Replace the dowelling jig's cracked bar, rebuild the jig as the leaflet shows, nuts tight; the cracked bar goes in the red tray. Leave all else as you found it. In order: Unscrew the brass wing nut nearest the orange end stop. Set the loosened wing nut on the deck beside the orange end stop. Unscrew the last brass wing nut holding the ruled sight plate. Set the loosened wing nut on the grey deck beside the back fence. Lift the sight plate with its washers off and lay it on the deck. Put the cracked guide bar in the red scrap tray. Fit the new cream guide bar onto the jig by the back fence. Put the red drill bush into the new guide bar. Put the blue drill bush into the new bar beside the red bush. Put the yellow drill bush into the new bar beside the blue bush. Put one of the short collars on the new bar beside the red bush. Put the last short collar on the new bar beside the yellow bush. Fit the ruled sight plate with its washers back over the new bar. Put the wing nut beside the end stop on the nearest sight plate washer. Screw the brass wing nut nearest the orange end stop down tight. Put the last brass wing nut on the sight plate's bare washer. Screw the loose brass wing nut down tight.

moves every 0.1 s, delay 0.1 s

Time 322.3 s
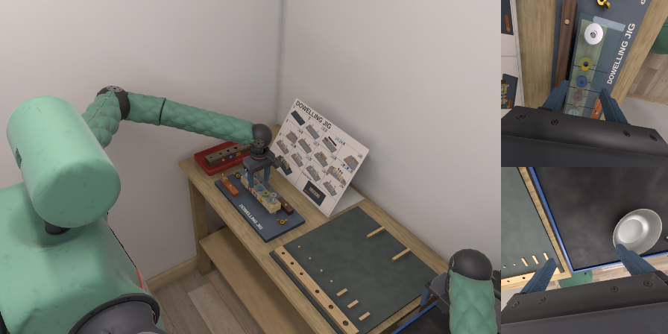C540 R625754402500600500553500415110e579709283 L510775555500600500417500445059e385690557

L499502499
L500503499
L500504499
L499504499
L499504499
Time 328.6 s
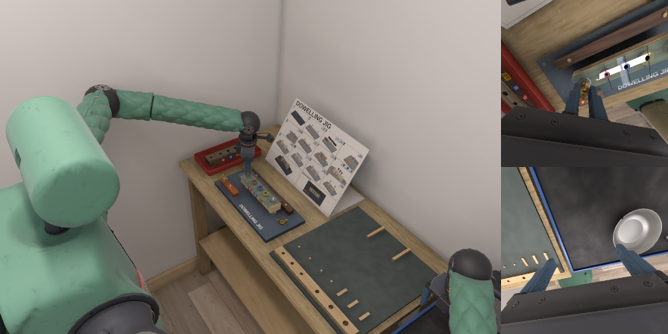C540 R625754402500600500553500415110e579709283 L499775574500600500493500400016e377689557

L500502498
L500502498
L499502499
L499503499e510501501
L500501499e510501501
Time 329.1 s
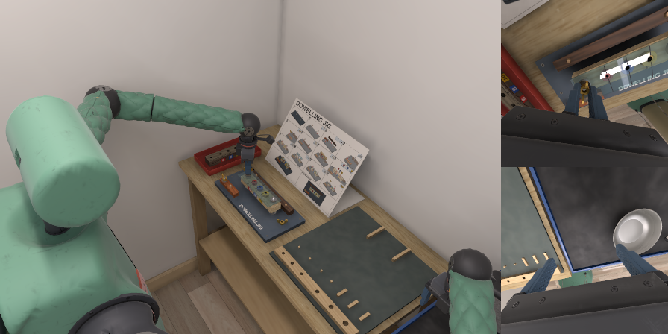C540 R625754402500600500553500415110e579709283 L499777574500600500493500400016e377690557

L500498499501500500524
hold
hold
hold
hold
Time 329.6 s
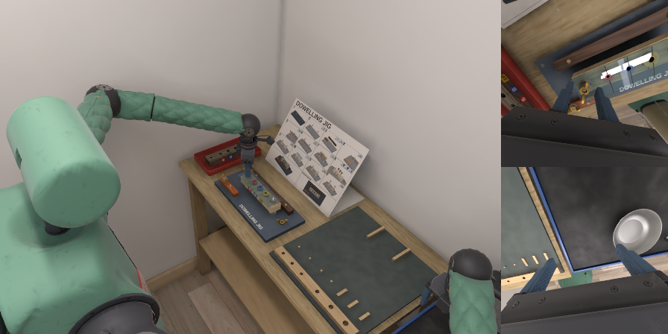C540 R625754402500600500553500415110e579709283 L500777574500600500493500400040e377689557

hold
L499494499
L501490497
L511491489
L519496480
L512498475
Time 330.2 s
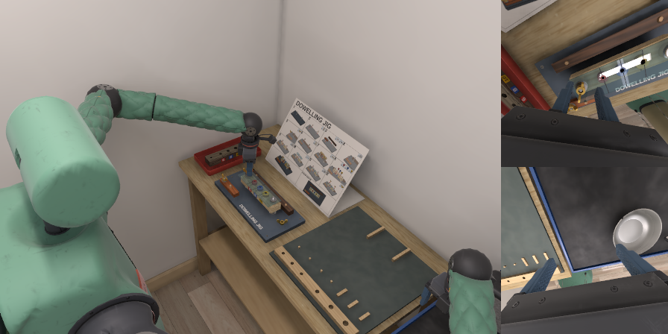C540 R625754401500600500553500415110e579709283 L504775570500600500493500400040e381689557

L497499474
L480499481
L470498491
L471498507
L480498519
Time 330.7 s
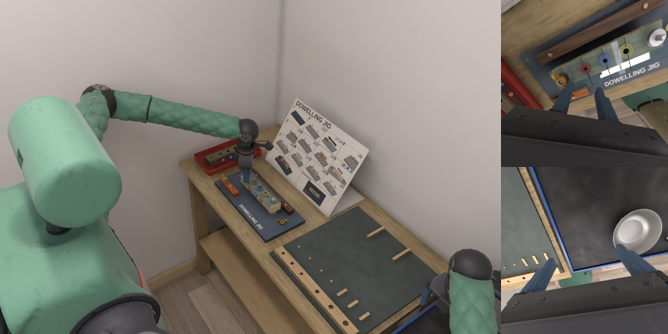C540 R625754401500600500553500415110e579709283 L497775563500600501493501400040e374689557

L498499523e510501501
L515499520e526504503
L527499509
L530499495
L521498482
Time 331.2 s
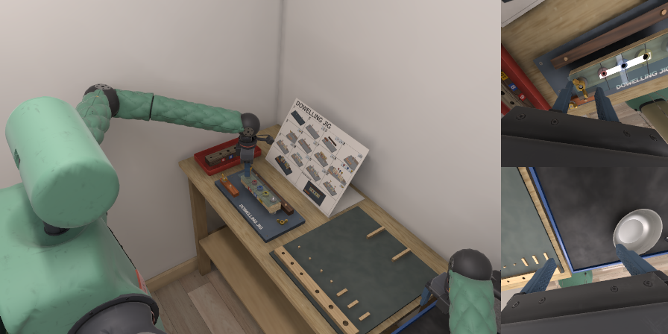C540 R625754402500600500553500415110e579710284 L502776571500600500493500400040e380689557

L506497475
L488497476
L475497483
L470498499
L475499513
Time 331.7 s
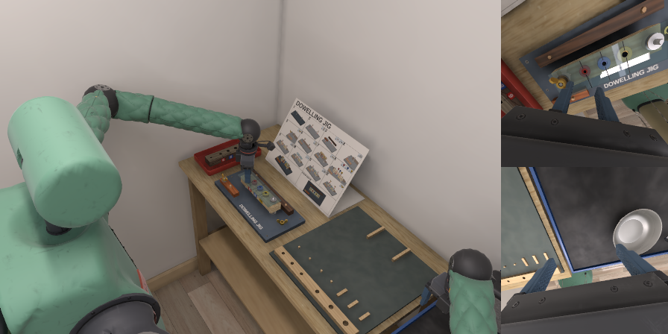C540 R625754401500600500553500415110e579709283 L498775563500600501493501400040e376689557

L489499522
L506499523e517502502
L521499516e530505503
L529499504
L527498488
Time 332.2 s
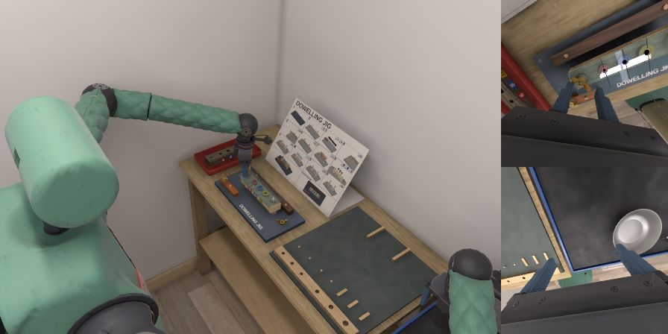C540 R625754402500600500553500415110e579709284 L500776572500600500493500400040e378689557

L517497477
L498497474
L482498477
L471498490
L470498505
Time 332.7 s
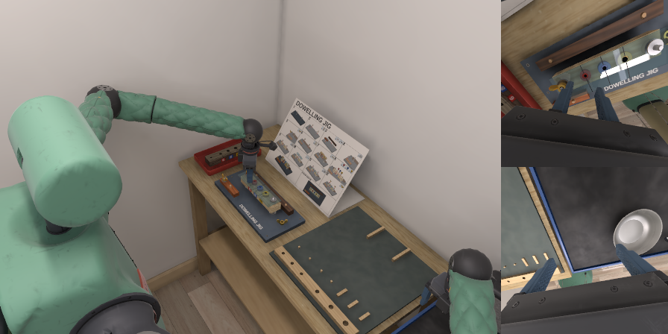C540 R625754402500600500553500415110e579709283 L500776563500600501493501400040e377689557

L480499518
L495499524
L514499520e525503503
L526499512
L529498496
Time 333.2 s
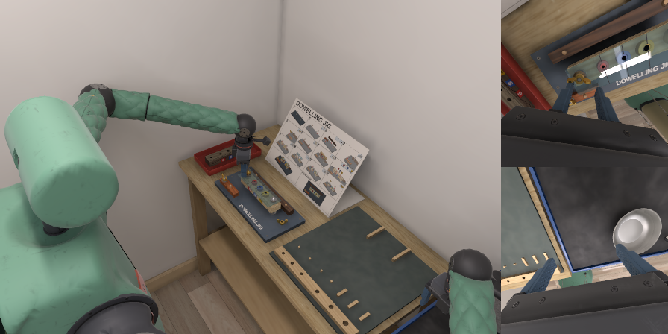C540 R625754402500600500553500415110e579709284 L499776572500600500493500400040e377688557

L523498483
L508497476
L491497475
L476498484
L469499496
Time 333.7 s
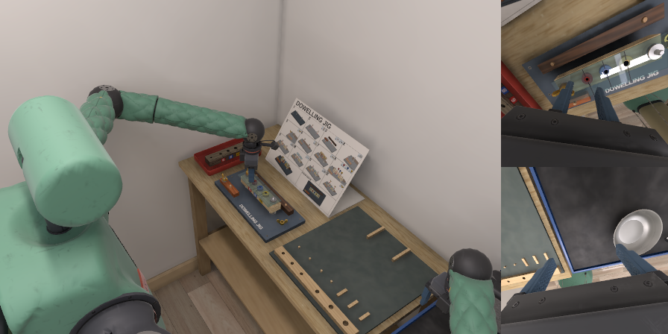C540 R625754402500600500553500415110e579709283 L502776563500600501493501400040e379689557

L473499511
L486499521
L505499522
L519499518
L528499505e535507503
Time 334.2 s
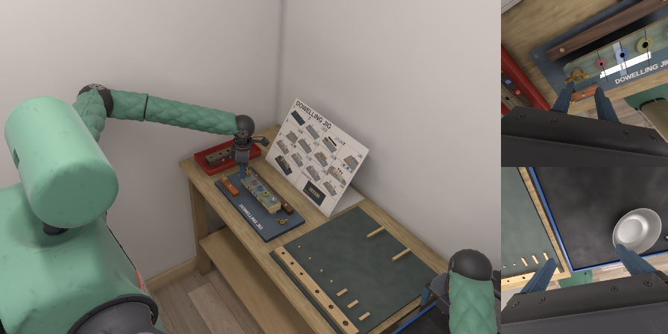C540 R625754401500600500553500415110e579709284 L497776571500600500493500400040e375689557

L527498494
L508497498
L487497508
L484497509
hold
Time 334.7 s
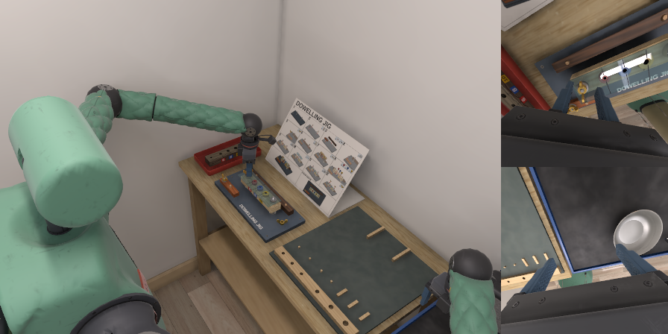C540 R625754402500600500553500415110e579709284 L500776573500600500493500400040e378689557

hold
L501499499
hold
hold
L499502499500500500496
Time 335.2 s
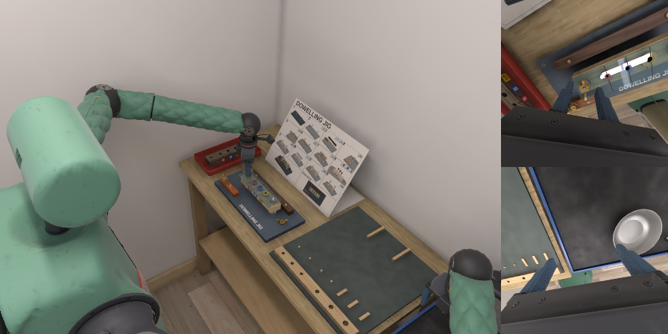C540 R625754402500600500553500415110e579709284 L500776574500600500493500400040e377689557

L499505499
L499504498
L500501499
hold
hold
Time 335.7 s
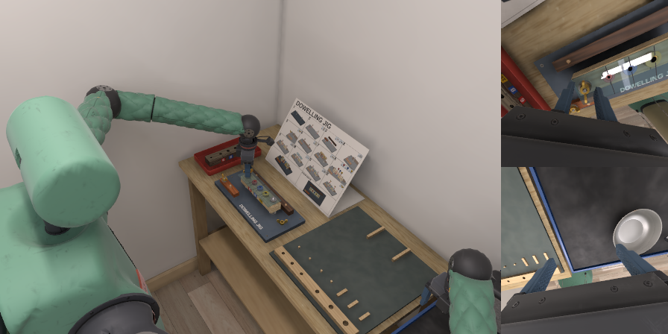C540 R625754402500600500553500415110e579709283 L500779574500600500493500400036e378690557

L499498498500500500464
hold
hold
L500498499
hold
hold
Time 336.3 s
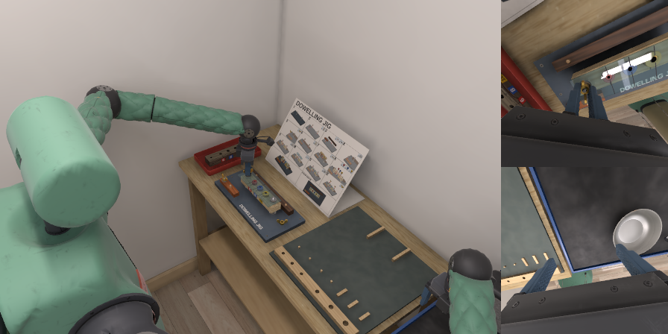C540 R625754402500600500553500415110e579709283 L499779574500600500493500400015e377690557

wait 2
L500498499500517500500
L500498499500534500500
L500498499500542500500e509499501
L500498499500541499500
L500498499500542499500
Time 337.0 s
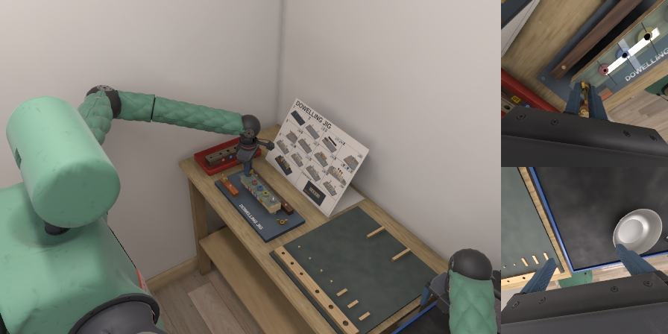C540 R625754402500600500553500415110e579709284 L499779574500600500456500410015e378689557

L500498499501542500500
L500498499501542500500
L500498499500541500500e510499501
L500498499500531500500
L500498499500494500500
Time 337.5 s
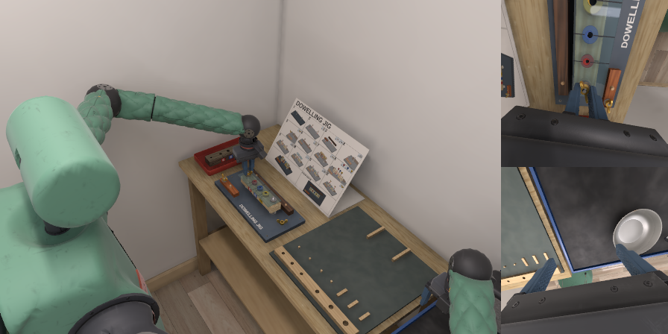C540 R625754402500600500553500415110e579709284 L499779574500600500407500464015e378688557

hold
L500498498
hold
hold
L500498498501499499519
hold
